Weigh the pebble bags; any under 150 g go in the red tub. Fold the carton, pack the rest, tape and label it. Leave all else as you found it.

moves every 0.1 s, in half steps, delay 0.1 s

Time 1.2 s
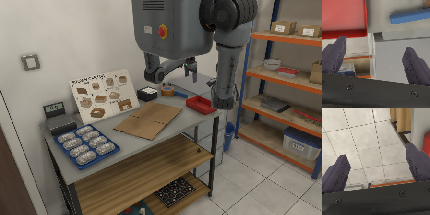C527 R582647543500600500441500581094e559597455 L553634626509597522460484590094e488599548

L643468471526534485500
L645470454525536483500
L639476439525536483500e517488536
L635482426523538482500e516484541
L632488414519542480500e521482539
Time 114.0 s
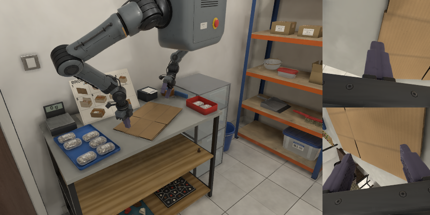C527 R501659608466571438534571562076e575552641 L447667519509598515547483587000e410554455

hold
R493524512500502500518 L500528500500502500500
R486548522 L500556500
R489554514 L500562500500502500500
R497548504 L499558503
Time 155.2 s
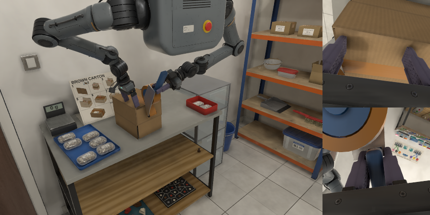C527 R487606508417531453556550434026e606572584 L455634528519597516436500576094e382532486

R536494456509500509500
R541496451508500507500
R527496469507500505500
hold
hold
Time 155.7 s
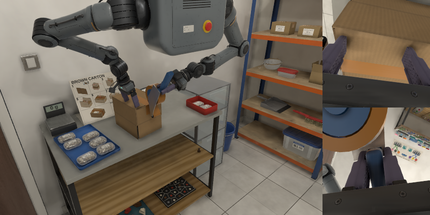C527 R494605500416530456553556436026e612573578 L455634528519597516436500576094e382532486

hold
hold
R548520508519498506500e534470501 L486496494505500493476
R596542516535498512500 L471484490514500482500
R609548518537498511500 L457488485525500468500e488474342
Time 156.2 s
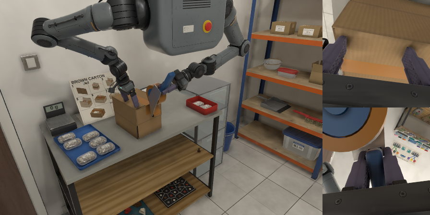C527 R498606501415531456553561441026e615570578 L453634528521596518435500576094e381532482

R600546523536496509500 L439500485534500459500e507482326
R588542535535494508500 L435514494540500454500e521504354
R583540548531494505500 L445530500544500452500
R568536567528494502500 L461548512543498450500
R551530578524492499500 L475562521543498450500
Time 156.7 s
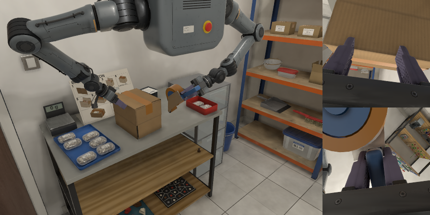C527 R525619509414537464549580466026e631551578 L439636525553572544436500577070e382530446

R535524585521492498500 L486566527540500454500
R525520588516492497500 L494564525535500458500
R518518593513492494500 L500552518528500466500
R512516607513492494500 L503528507515500481500
R508516618514492493500
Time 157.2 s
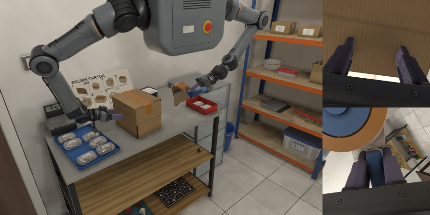C527 R535626533419546464554582484026e635535581 L434652531574527562436500577070e389556458

R506516622514492491500
R508518623514492491500
R510516622514490491500
R510516622514490491500
R508516623514492491500
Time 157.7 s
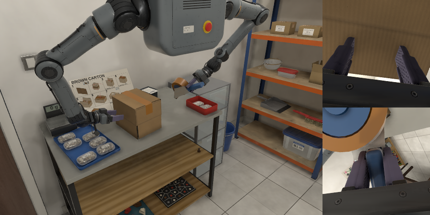C527 R538631566427558463563578498026e634529584 L435653531574524563436500576070e390559458

R508516623514492491500
R508516623514490491500
R508516623514490491500e464518535
R508518623514490491500
R508520623515490490500
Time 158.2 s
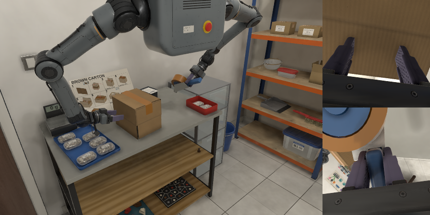C527 R540636600437568463570571512026e627533591 L435653531574524563435500576070e390559458

R505530615516490488500
R501542608521486483500
R500556600525482479500
R496568593529480477500
R491576587533480475500
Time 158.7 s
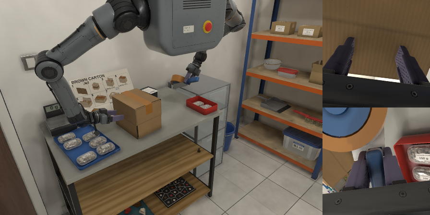C527 R541646631453582469576556532026e608541604 L435653531574524563435500576070e390559458

R479574581537480475500
R465566575540482481500
R454558569542484486500
R450554566544484490500
R453552558541486493500
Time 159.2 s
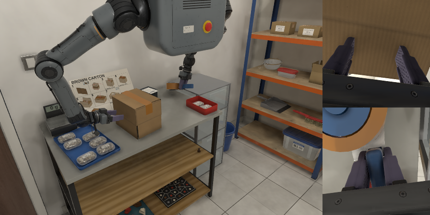C527 R534665653475597492577525559026e583550610 L435653531574524563435500576070e390559458

R469548537535492499500
R485546520531496505500
R494546514530498508500
R494538510525500506500
R495520503513500505500
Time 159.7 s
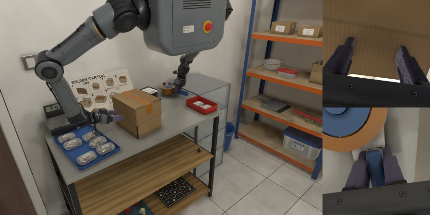C527 R526678663477595521573503569026e576559607 L435653531574524563436500576070e390559458

hold
hold
hold
hold
R498500501500500500540
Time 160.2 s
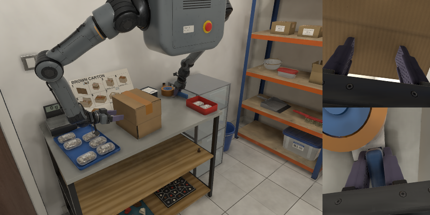C527 R526681663475593526573500569026e576561605 L435653531574524563436500576070e390559458

R499500503500500500540
R500500500501500502540
R502500499501500502540
R502500499501500502538
R500502500
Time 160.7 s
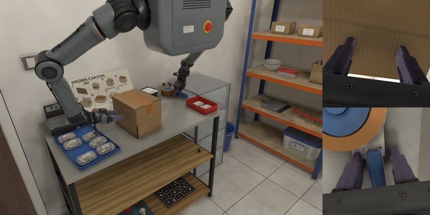C527 R526681664475593526573500569053e576561605 L435653531574524563435500576070e390559458

hold
hold
R500496500
R500456500
R499408498e558432528
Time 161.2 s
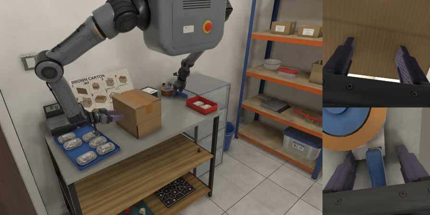C527 R525680663475593526573501569069e576561605 L435653531574524563436500576070e390559458

R493394486491506500500e556428524
R481410460479514503500e541446516
R462436425464522508500
R449454400452530510500
R441462388444534509500
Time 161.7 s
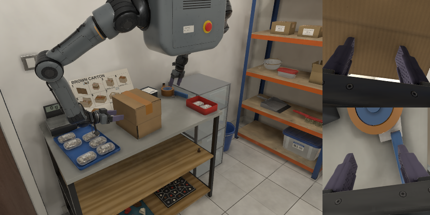C527 R519656652473596511580516557069e589546610 L435653531574524563436500576070e390559458

R440464385443534510500
R439464383442534513500
R439462383442534513500
R438462386441534511500
R437464388443534510500
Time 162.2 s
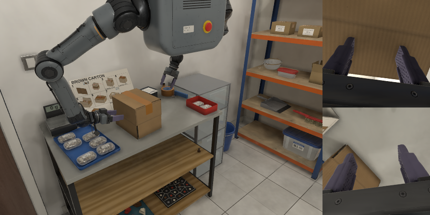C527 R503646620460587472589545511069e588549609 L435653531574524563436500576070e390559458

R443474392442534508500
R449486396439534507500
R456500404438532505500
R461512410438530501500
R468526416437530499500 L500500500
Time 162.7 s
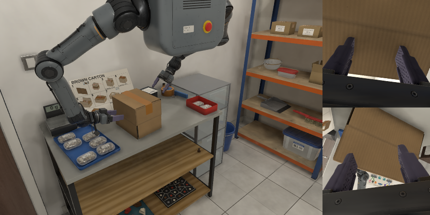C527 R488642592442560445581540458069e589560603 L435653531574524563436500576070e390559458

R472538418437530499500
R475544421437528497500
R476542427437526497500
R484528452457518499500
hold
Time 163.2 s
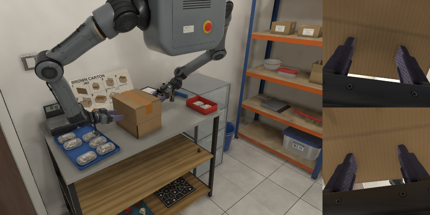C527 R481652570427526437566502425069e583579589 L435653531574524563436500576070e390559458

R499500503
hold
R501502497500500500500
hold
R496500497 L504500503
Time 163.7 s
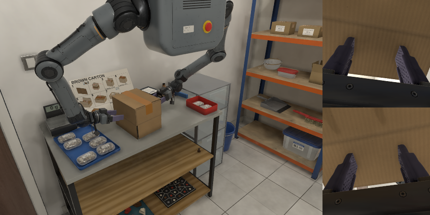C527 R481653570426524437564500423069e582581587 L435653531574524563436500576070e390559458

R487498491 L512500512
R481500483 L521500516
R477500480 L524500517
R481488483506500504500 L519488515506500504500
R491462491519500515500 L509460509518500514500
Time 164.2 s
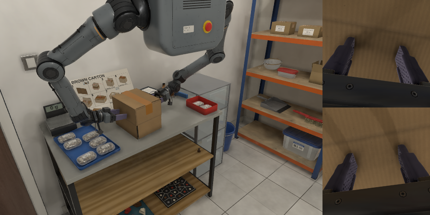C527 R476653566426524438564501424070e580582585 L439653535574524563436499576070e391560460

R497438495533500531500e556482502 L505438506535502527500
R497434493548500548500e560480500 L506434508555504540500
R497442493559498558500 L506442508569506546500
R497460493562496563500 L508460507574508547500
R497480493560492564500 L508478507575510546500e510524520
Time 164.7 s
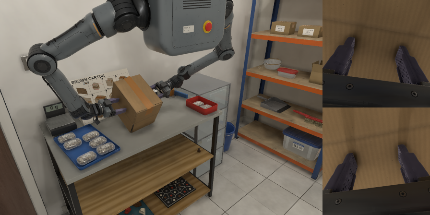C527 R476638566417517447553555435069e593578585 L439638536569517570448445565070e387552455

R497498493562488563500 L508498507575514546500
R495510494564486563500 L507512510574518547500
R495516494565484560500 L507516510572520547500
R495518494565482557500 L508516507571522550500
R496516495567480552500 L506516508567522552500
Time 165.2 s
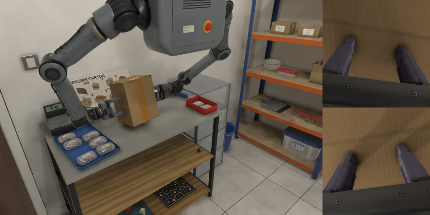C527 R477640565419500442509599488069e588578587 L440640536576501565491401513070e392562462

R496516497570480548500 L503516507566522555500
R498516496572482547500 L505516506565522557500
R498518496575484546500 L503518505565520560500
R498522496576488543500 L503522505563516561500e482470536
R496530497576490543500 L505530506563514561500e483472519
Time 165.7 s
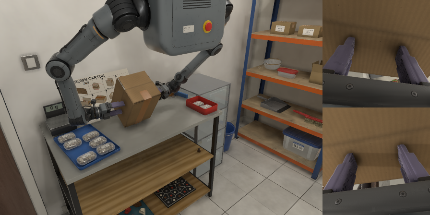C527 R477645566428509431463578550069e577573596 L439644537586509551538422451070e393564475

R497546495576494543500 L506546504563510561500e496490511
R497558495575498544500 L505560506564508558500e510514502
R497570495570500544500 L507572505562504554500e526540490
R497568495556500537500 L506570504550502544500e535552490
R497550493530500521500 L505552502527500524500
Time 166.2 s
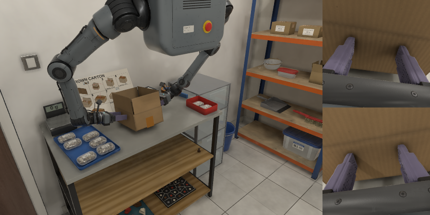C527 R478660566423524441442511580069e574573596 L439660537580523555558490420070e394566475

R494530496512500506500 L504530505
R493512499503500501500 L503514507
R494502496 L505504506500500500500
hold
hold
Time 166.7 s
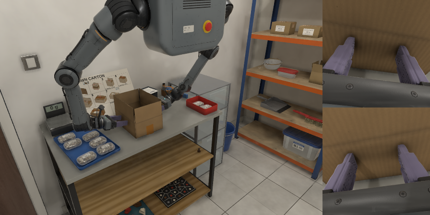C527 R478666566421524443442500581069e572577592 L439665537578524557559500419070e400572474

R512494507498502496487 L489494492497498499506
R529490519494506492500 L473490480489494496500
R531484527482518471500 L465484479467480492500
R522476523470530452500 L471476485445468487500e440418458
R519470520465538441500 L473472486432462484500e443408441
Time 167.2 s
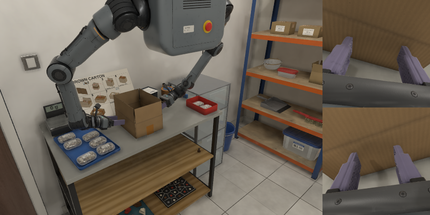C527 R483663570420531449452517586056e578573595 L434663534573531560567483427076e395567471

R519470515461540437500 L480470485427460482500e457416439
R520470515460542435500 L481470485427458482500e468424449
R519470515459542438500 L477472485429458481500e477434462
R520470515460544440500 L471478485431456482500e484446472
R521470512459544442500 L464482486434452483500e490456476
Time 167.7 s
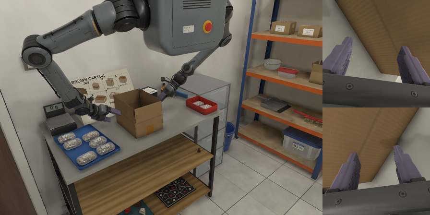C527 R489654574430561462511562577056e592561601 L427655530557561555578438487076e384544457

R521470512459548447500 L455488484438446483500e494466478
R519470511458552449500 L441498484442442486500
R520468508459554456500 L423510484449436491500
R519466511460558459500 L407520487455428495500
R518468509462562463500 L399530484459424498500
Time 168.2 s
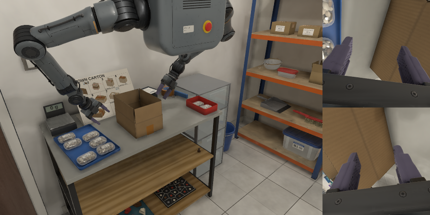C527 R494645577445576465571564529056e596554604 L410654526538582543554442561076e382536451

R518470509464564466500e518482500 L392534483461422501500
R519470506464564466500 L391534482461422501500
R520468508464566466500 L391532482461422501500
R517468507464566466500 L393532481460422504500
R519470506462564467500 L395532480460422504500e497520563
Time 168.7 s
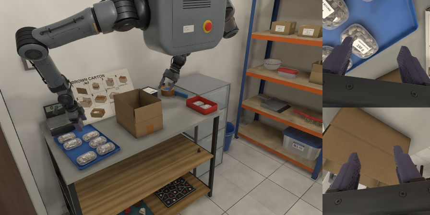C527 R500636579451582470584535459056e602549604 L380663521510596527491474596076e382537454

R518468509462564467500 L395532480461422503500e501528580
R517470507466560467500 L402528481463426502500
R511482504479536479500 L443518488477454502500
hold
hold
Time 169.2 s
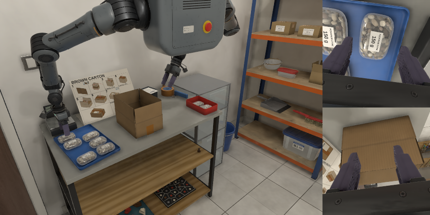C527 R504630581457585469559500419056e604546604 L358670516500600501438500578076e383545472

R500500500500500500500 L500500500
hold
hold
L500500500
R497500499
hold
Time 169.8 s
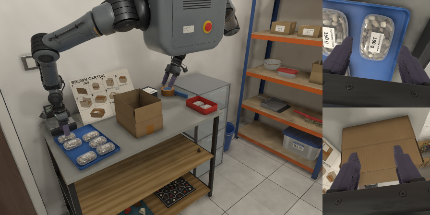C527 R504630581457585469559500419056e604546604 L358670516500600500438500579076e383545473

hold
hold
L500522500
L500544500
L503552501
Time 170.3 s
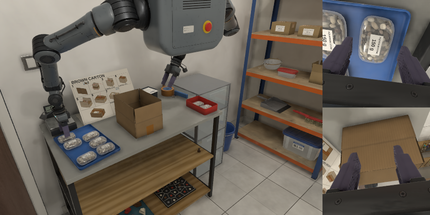C527 R503630581457585469559500419056e604546604 L357673516500600500438500579076e384546474

L500546500
L500526500500500500500
hold
L498500501
hold
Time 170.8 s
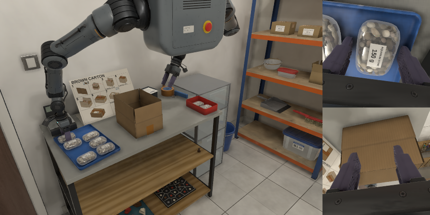C527 R504630581457585469559500419056e604546604 L358681516500600500438500579076e387553479

L500500500500500500464
hold
hold
hold
hold
hold
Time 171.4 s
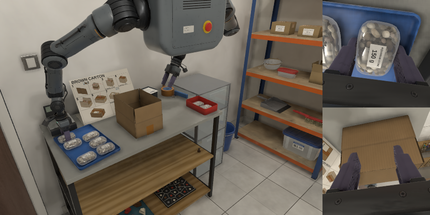C527 R504630581457585469559500419056e604546604 L358681516500600500438500579059e387553479

L502494499
L504460500
L512422506
L537412513
L570422521e481444460
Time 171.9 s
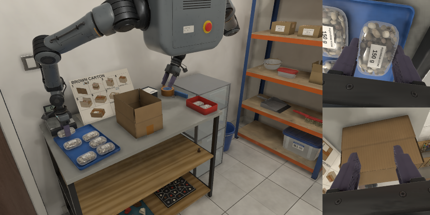C527 R503630581457585469559500419056e604546604 L360670517499600500438499579055e384547473

L591428527499502498500
L597430531
L599430530499502498500
L599430530500504500500
L599432530
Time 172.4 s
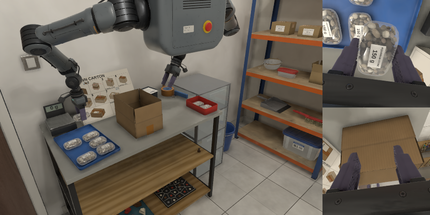C527 R504630581457585469559500419056e604546604 L386650524500600500439500580055e380536466

L600432532499502498500
L601434533e499488543
L600440536e501492557
L599452543e507502574
L600468551499502498500e515504595
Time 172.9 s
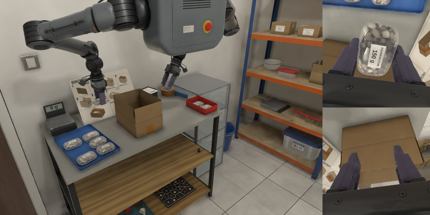C527 R503630581457585469559500419056e604546604 L413632534500600500441500580055e380533473

L602482564e524492617
L601492571e538482633
L599496572e548488626
L598500570500500500500e559494618
L590510563e565494606
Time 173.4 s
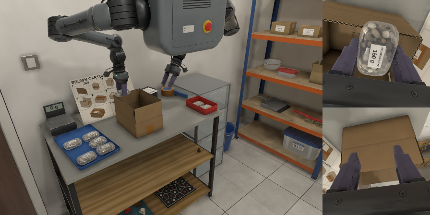C527 R503630581457585469559500419056e604546604 L441628552500600500441500581055e388531505

L576524556
L555546540
L536568525
L515588513
L504600503
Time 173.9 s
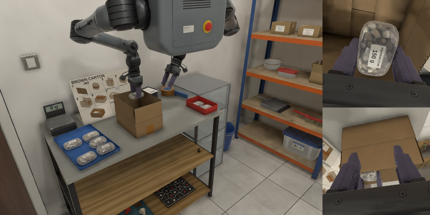C527 R504630581457585469559500419056e604546604 L458641564500600500441500581055e404537525

L499606498
L499606498
L497606499
L497602499
L496578497
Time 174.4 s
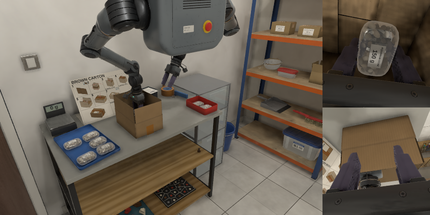C527 R504630581457585469559500419056e604546604 L458671564500600500441501581055e413554525

L497550499
L497524499
L497506499
hold
hold
